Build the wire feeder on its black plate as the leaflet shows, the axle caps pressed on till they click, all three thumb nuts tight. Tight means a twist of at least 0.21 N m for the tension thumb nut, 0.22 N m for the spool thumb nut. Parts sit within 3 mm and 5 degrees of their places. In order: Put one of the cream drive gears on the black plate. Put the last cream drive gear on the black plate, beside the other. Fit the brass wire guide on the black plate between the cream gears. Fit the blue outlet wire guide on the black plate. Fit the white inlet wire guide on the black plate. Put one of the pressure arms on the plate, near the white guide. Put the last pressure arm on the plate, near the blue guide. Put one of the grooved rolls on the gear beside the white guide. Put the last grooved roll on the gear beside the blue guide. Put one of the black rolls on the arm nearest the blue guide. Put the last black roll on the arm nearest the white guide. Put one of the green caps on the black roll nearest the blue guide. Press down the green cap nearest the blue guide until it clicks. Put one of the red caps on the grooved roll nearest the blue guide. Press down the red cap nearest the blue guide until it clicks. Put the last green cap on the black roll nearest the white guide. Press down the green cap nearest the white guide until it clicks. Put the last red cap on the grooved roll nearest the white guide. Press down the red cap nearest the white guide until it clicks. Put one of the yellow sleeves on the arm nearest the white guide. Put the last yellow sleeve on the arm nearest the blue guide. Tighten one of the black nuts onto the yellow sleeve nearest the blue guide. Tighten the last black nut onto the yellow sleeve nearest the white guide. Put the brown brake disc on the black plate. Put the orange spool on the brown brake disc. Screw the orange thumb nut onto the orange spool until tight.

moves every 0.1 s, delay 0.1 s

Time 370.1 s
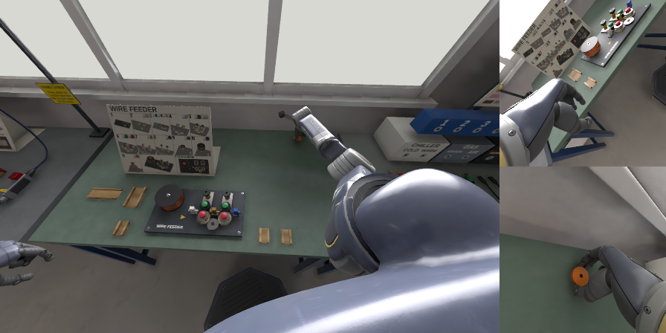C552 R564658416500600500554500584036t515523624i524573625m506573625r490540565l479539558e569599317 L358630262501600501456501410017t515476625i516431626m507457574r490459566l478461559e389605185 E474552

Rt502519496i499488498m500490498r500500497l501500498
R501497499l501501498
R501485499r500500497l500501498
R501471499t502520495r500500497l500500498e508489502
R503459496e513486501
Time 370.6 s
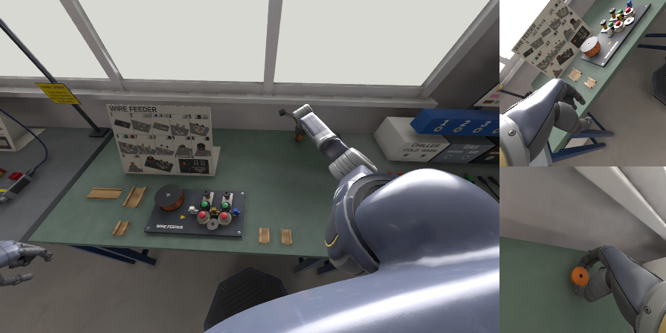C552 R564654416500600500554500584034t515523624i524572625m507571625r490540560l479540554e570598317 L358630262501600501456501410017t515476625i516431626m507457574r490459566l478461559e389605185 E474552

R508454492r500501497l500501498e517487497
R520462482
R529473473
R526487463499496501500r500501499l500501499
R515497458499491501500e527515462
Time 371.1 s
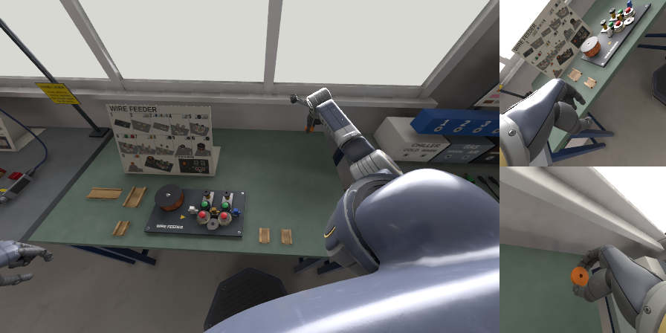C552 R573635407500600501554499584034t515523624i524572625m507571625r490541557l478541552e582594311 L358629262501600501456501410017t515476625i516431626m507457574r490459566l478461559e389605185 E474552

R492500459500487500500e519515466
R470500464500483500500r499501499e510515474
R458501469499482500500e503513483
R454501473499482500500e499510490
R452501476499482500500e497508494
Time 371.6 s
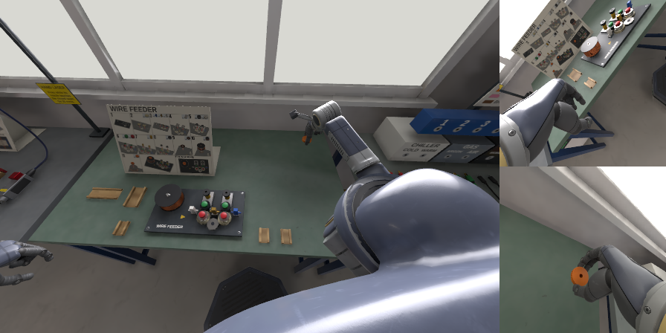C552 R564635389500600501531499595034t515523624i524572625m507571625r490542556l478542551e591603295 L358630262501600501456501410017t515476625i516431626m507457574r490459566l478461559e389605185 E474552

R452500477499482501500e496506498
R452500477499482501500e496505501
R453500478500482500500e495504503
R452500478500483500500e493503506
R452500478500483501500e492502508
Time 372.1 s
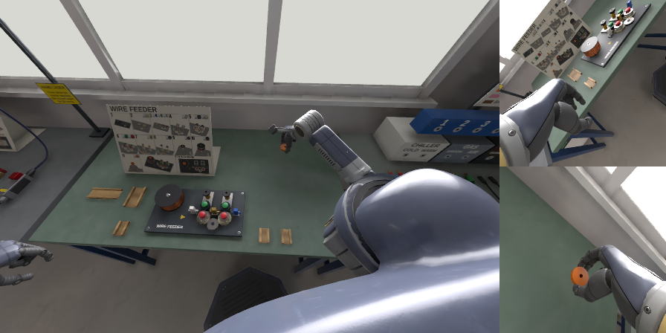C552 R534635375500600500494500600034t515523624i524572625m507571625r489542556l478542551e589607294 L358630262501600501456501410017t515476625i516431626m507457574r490459566l478461559e389605185 E474552

R453500478500483501500e491502510
R454500478500483500500e489501512
R453500477499483500500e488500514
R453500477499482501500e486499516
R453500478500482501500e484499517
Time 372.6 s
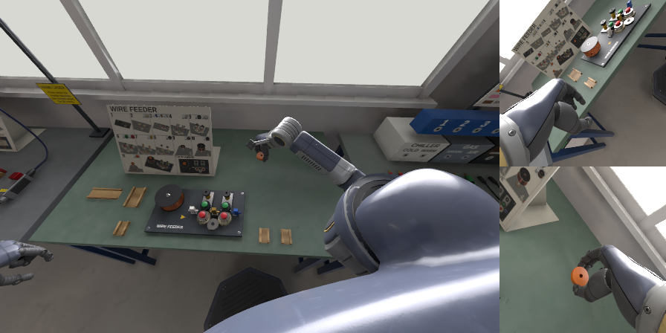C552 R510636364500600500465500594034t515523624i524572625m507571625r489542556l478542551e583607300 L358630262501600501456501410017t515476625i516431626m507457574r490459566l478461559e389605185 E474552

R453500478500483501500e482498519
R453500478500483500500e479497520
R454500478500483500500e477496520
R453499478500483501500e475496520
R453499478500483501500e472495520
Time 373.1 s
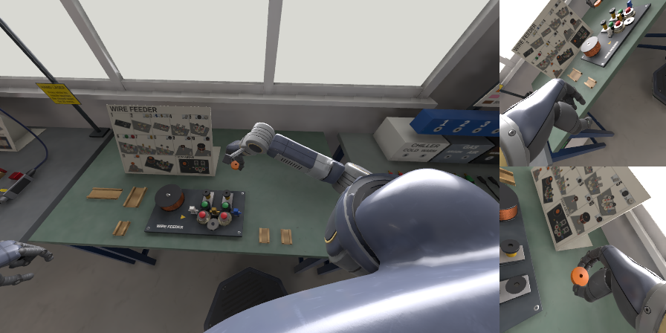C552 R481636351501600499433501574034t515523624i524572625m507571625r489542556l478542551e573606310 L358630262501600501456501410017t515476625i516431626m507457574r490459566l478461559e389605185 E474552

R454500478500483501500e470494519
R454500478500483501500e468494517
R454499478500483500500e465493516
R453499478500483501500e463492515
R453499478501483501500e462491513
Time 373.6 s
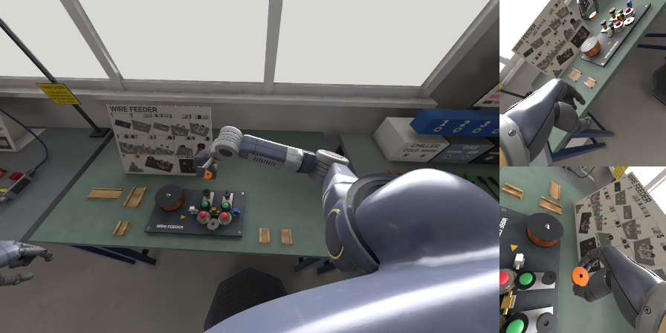C552 R456636341501600499414501551034t515523624i524572625m507571625r489542556l478542551e555602321 L358630262501600501456501410017t515476625i516431626m507457574r490459566l478461559e389605185 E474552

R454500478501483501500t503520494r500501500e460491510
R454499478500483501500e459491506
R455500479500483501500e458491503
R460502481500485501500e462492500
R466504484500487501500e467494498
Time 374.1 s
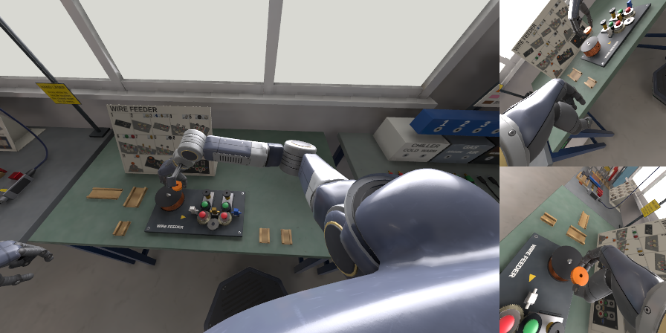C552 R427637328501600500401501517034t516523624i524572625m507571625r490543556l478542551e533597326 L358630262501600501456501410017t515476625i516431626m507457574r490459566l478461559e389605185 E474552

R478507489500491501500
R490509494500496501500
R498506498
hold
hold
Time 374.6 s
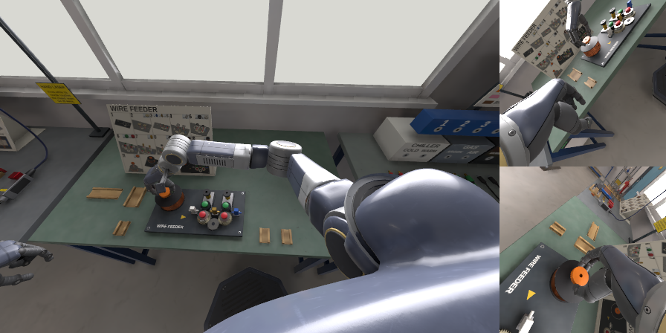C552 R418640324500600500400500506034t516523624i524573625m507571625r490543556l478542551e522596325 L358630262501600501456501410017t515476625i516431626m507457574r490459566l478461559e390605185 E474552

hold
hold
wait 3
R502499500500499500500
hold
hold
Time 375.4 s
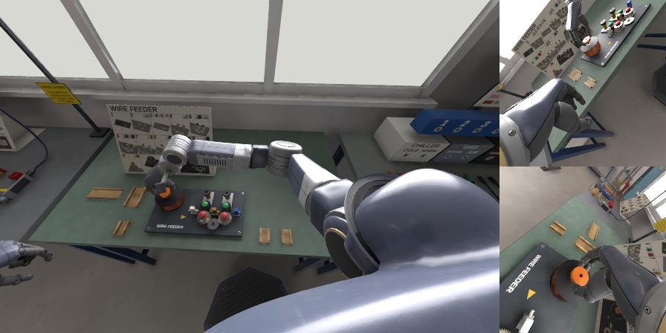C552 R418640324500600499400500505034t516523624i524573625m507571625r490543556l478542551e522596325 L358630262501600501456501410017t515476625i516431626m507457574r490459566l478461559e390605185 E474552

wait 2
R501500500
R501502501
R502503500t501519495i498488497
R502504500
R501504500
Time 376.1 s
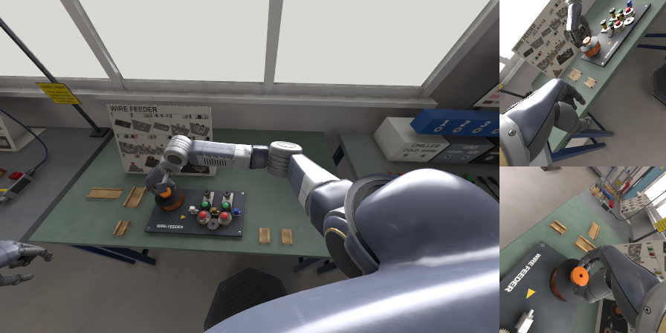C552 R419641324500600499400500505034t516523624i524572625m507571625r490543556l478542551e522596324 L358630262501600501456501410017t515476625i516431626m507457574r490459566l478461559e390605185 E474552

R501503499
hold
hold
R501500499500519500500e497517489
R502500499500539499500e492528480
R502500500500548500500
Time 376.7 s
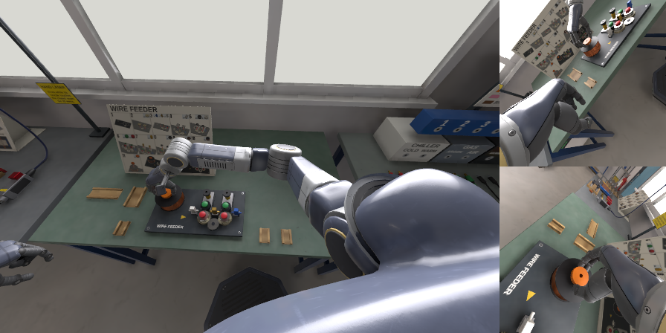C552 R418642324500600499401500516034t515523624i524572625m507571625r490543556l478542551e522600322 L358630262501600501456501410017t515476625i516431626m507457574r490459566l478461559e390605185 E474552

R501501500500550500500t502518496i499490498m500492497
R501500501501536500500t501508499i499496499m500496499
R499500502501516499500t501500500i500501500m500501500
R491500502t500499500i500502500m500502500
R480500501t501499499i500504500m500504500
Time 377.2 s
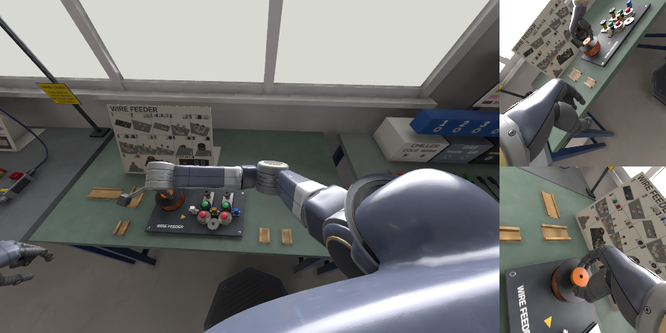C552 R418643325500600500434500575036t514520624i524571625m507571625r490543556l478542551e513606316 L358630262501600501456502410017t515476625i516431626m507457574r490459566l478461559e390605185 E474552

R474500507t502501499i500505500m500505500
R474500516t502499500i500510501m500510501r500498502l500499501
R484500527t499501500m500509500r500499504l501498505e488487502
R498499534i500506500r501497505l500499503e500490507
R515499526t494502500r500499506l501499505
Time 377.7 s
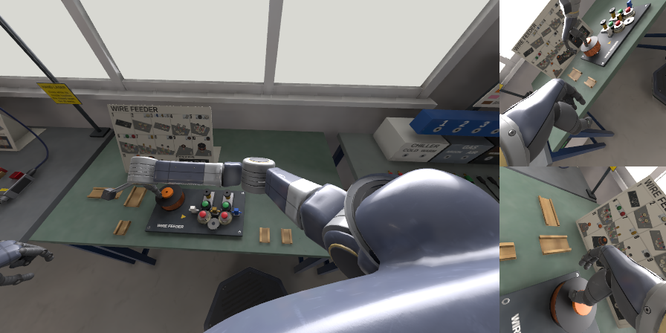C552 R407643330501600499434501575058t520509624i524582626m507581625r490541558l478541553e503600315 L358630262501600501456502410017t515476625i516431626m507457574r490459566l478461559e390605186 E474552

R528499511t492500500l501499504
R530500495t492496500r500501503
R524500483t495492500r500500502l500500502
R511500476t498492500r500500502l500500501
R498500475t501494500l500500501
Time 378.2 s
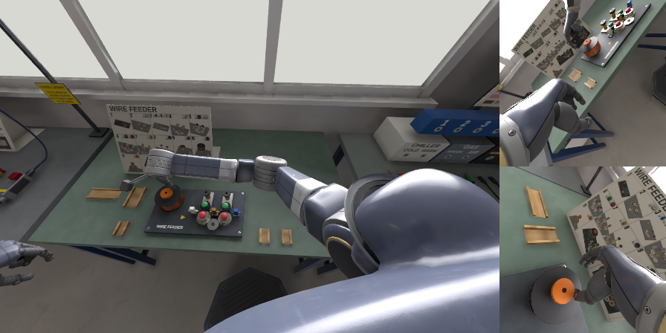C552 R416642335500600500435501576055t512514624i524584625m507583625r490540564l479539558e513603316 L358629261501600501456501410017t515476625i516431626m507457574r490459566l478461559e389605184 E474552

R487500481
R480500488t506499500
R478499500t507503501e479488497
R478499513t508508501e481485499
R487499524t503510501
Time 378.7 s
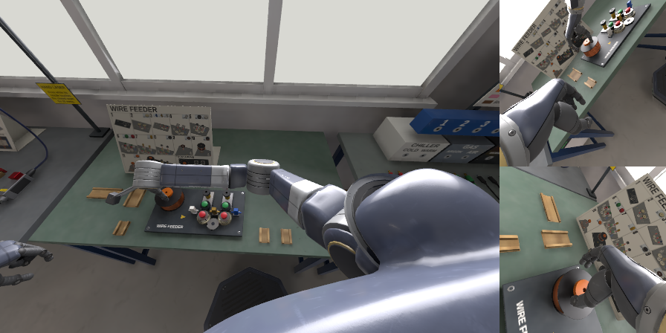C552 R410643326501600499434501575068t514501624i524584625m507583625r490540566l479539560e505602314 L358630262501600501456502410017t515476625i516431626m507457574r490459566l478461559e389605185 E474552

R500499531t499512500
R515499525t495510500
R529499512t493505500
R530499495t493499500
R524500483t494494500
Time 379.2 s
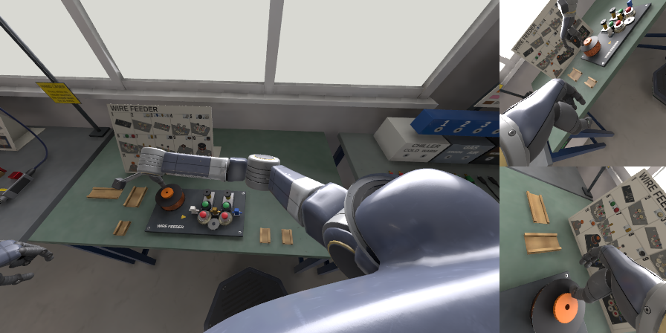C552 R410643336501600499435501576052t520517624i524584625m507583625r490540566l479539560e509601316 L358630262501600501456501410017t515476625i516431626m507457574r490459566l478461559e390605185 E474552

R511501476t497491500
R499501475t500490500e496501497
R487500479t503491500
R479499487t508495501
R476499500t510501501
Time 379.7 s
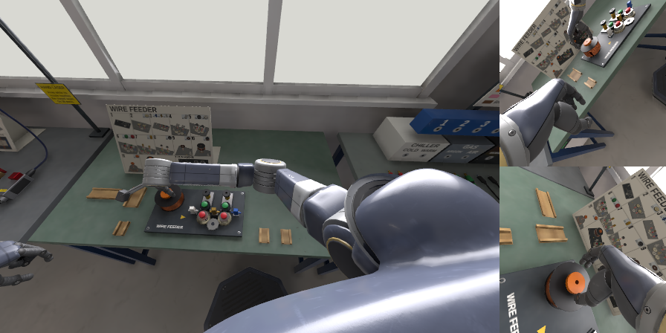C552 R415643327501600500434501575063t507506623i524584625m507583625r490540566l479539560e510604315 L358630262501600501456502410017t515476625i516431626m507457574r490459566l478461559e389605185 E474552

R477499513t509506501
R487499524t504509500
R500499531t500510500
R516499524t496509500
R529499511t494505500e524507510
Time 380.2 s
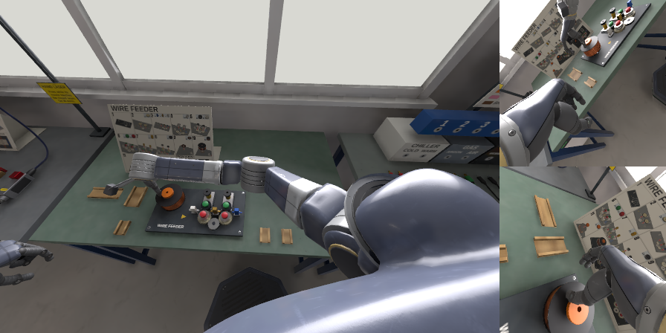C552 R407643334501600499434501575060t523509624i524584625m507583625r490540566l479539560e504600314 L358630262501600501456502410017t515476625i516431626m507457574r490459566l478461559e390605185 E474552

R530500496t492499500
R524501483t492493501
R511501475t495489501
R499500474t499488501
R487500478t503490500
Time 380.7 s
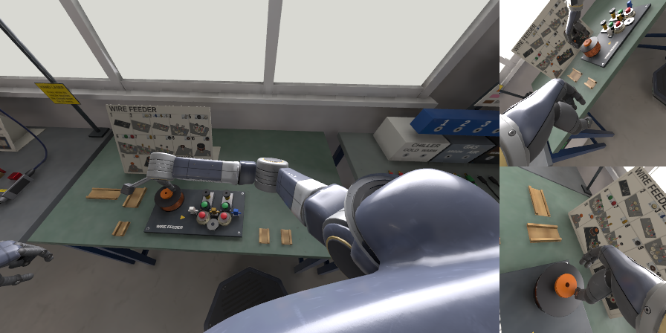C552 R417643333500600500435500576051t511518624i524584625m507583625r490540566l479539560e513604316 L358629261501600501456501410017t515476625i516431626m507457574r490459566l478461559e389605184 E474552

R479500487t507495500
R477499501t509500501
R478499513t508506501
R486499524t504509501
R498499532t500511500e498490506
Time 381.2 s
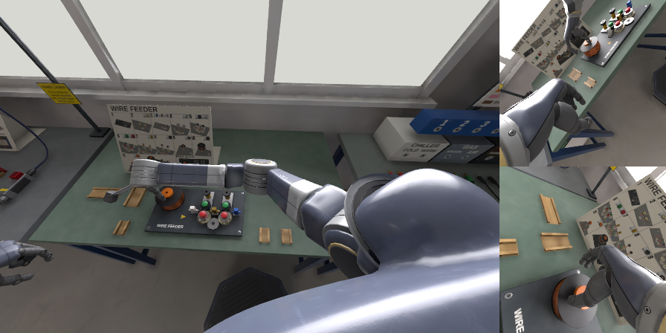C552 R408644328501600499434501575069t518500624i524584625m507583625r490540566l479539560e504601314 L358630262501600501456502410017t515476625i516431626m507457574r490459566l478461559e389605186 E474552

R504499527t495510500
Rt493505500
R503498502t495504500
Rt497501500
Rt499498500
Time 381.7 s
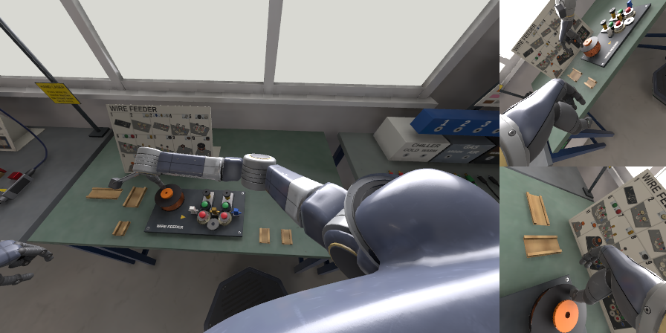C552 R407643337501600499434501575056t516513624i524584625m507583625r490540566l479539560e503598315 L358629262501600501456501410017t515476625i516431626m507457574r490459566l478461559e389605185 E474552

Rt500497500
hold
R501500499
hold
R501499499
hold
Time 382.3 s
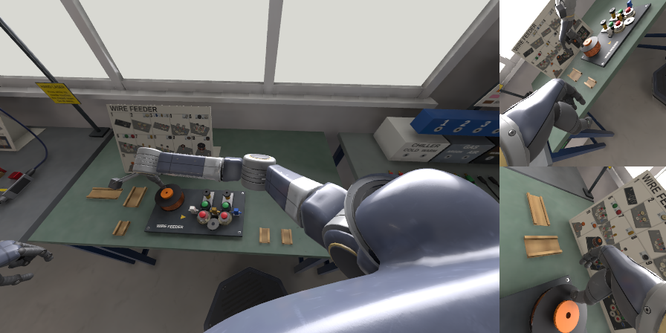C552 R407643337501600500434501575058t515511624i524584625m507583625r490540566l479539560e503599315 L358629262501600501456501410017t515476625i516431626m507457574r490459566l478461559e390605185 E474552

hold
R516499499
R529498496501500501500
R529499489
R521500480t500493500
R508500475t502491500
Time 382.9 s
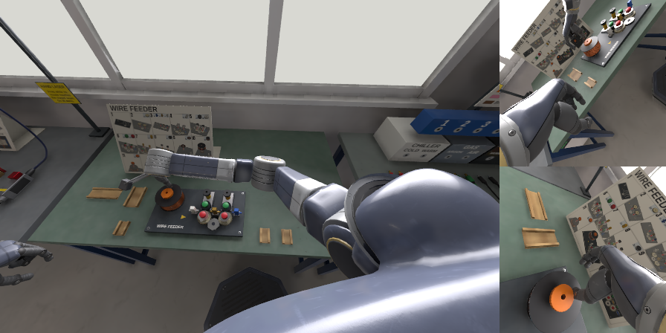C552 R414643336500600501435499576052t514517624i524584625m507583625r490540566l479539560e512603316 L358630262501600501456501410017t515476625i516431626m507457574r490459566l478461559e390605185 E474552

R495500474t504491500
R484500480t506494500e483493496
R477500490t508499500
R476499504t507503501
R480499516t504506500
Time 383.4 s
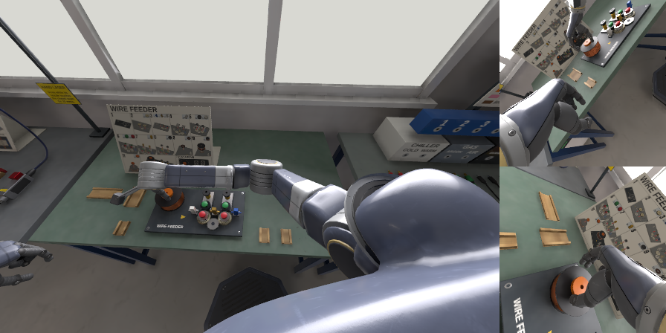C552 R412644326500600500434500575067t515502624i524584625m507583625r490540566l479539560e508603315 L358630262501600501456502410017t515476625i516431626m507457574r490459566l478461559e389605185 E474552

R491499525t500508500
R504498529t497509500
R520499520t494508501
R530500506t493503501
R529501491t492497500
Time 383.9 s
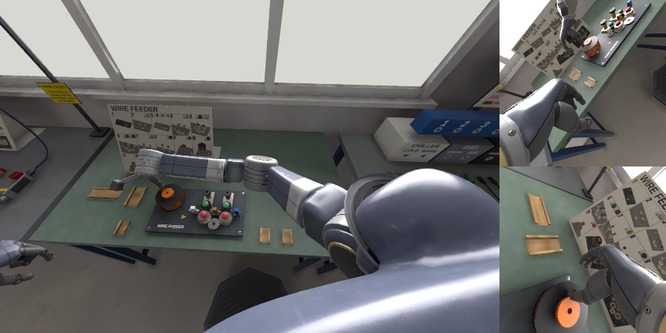C552 R410643337500600500435499576054t521515624i524584625m507583625r490540566l479539560e507601315 L358630262501600501456501410017t515476625i516431626m507457574r490459566l478461559e390605185 E474552

R523501481t493491500e517509502
R517500479t497489500
R513499483500498500500t500489500
R504499482500492500500t502495500
R496500479499483499500t503499500
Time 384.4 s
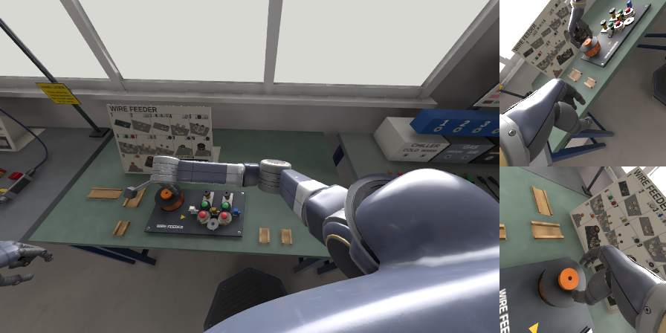C552 R420643330499600501434499575059t512510624i524584625m507583625r490540566l479539560e516606316 L358630262501600501456502410017t515476625i516431626m507457574r490459566l478461559e390605185 E474552

R496501485499469499500
R499500494500457500500t501502500e516493511
R501499500500454501500e513488513
R502499501500456501500
R501498501500467501500
